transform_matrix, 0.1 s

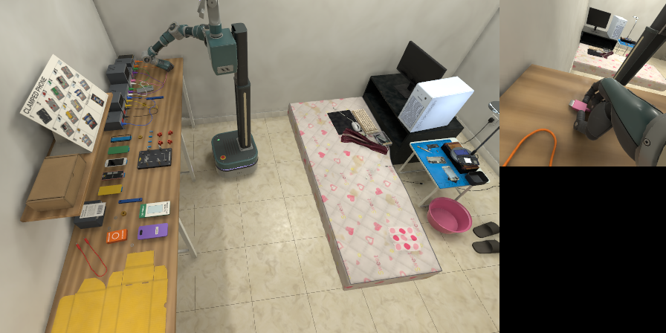R 418 -481 -2, -19 -36 -91, -95 30 7, 7, tips 19 31 106, 18 62 108, 6 44 64, -10 41 57, -21 41 52. Base. Camera 253 1627 1305, -14 -58 -80, -97 25 -1
matrix: -0.245 -0.951 -0.186 0.418 -0.882 0.299 -0.365 -0.481 0.403 0.075 -0.912 -0.002; gripper: 0.007; thumb: 0.019 0.031 0.106; index: 0.018 0.062 0.108; middle: 0.006 0.044 0.064; ring: -0.010 0.041 0.057; little: -0.021 0.041 0.052
base: 0.000 0.000 0.000

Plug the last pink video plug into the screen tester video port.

matrix: -0.221 -0.959 -0.178 0.422 -0.889 0.273 -0.368 -0.480 0.402 0.076 -0.913 0.019; gripper: 0.000; thumb: 0.019 0.039 0.102; index: 0.020 0.052 0.103; middle: 0.006 0.045 0.062; ring: -0.011 0.042 0.056; little: -0.021 0.041 0.051
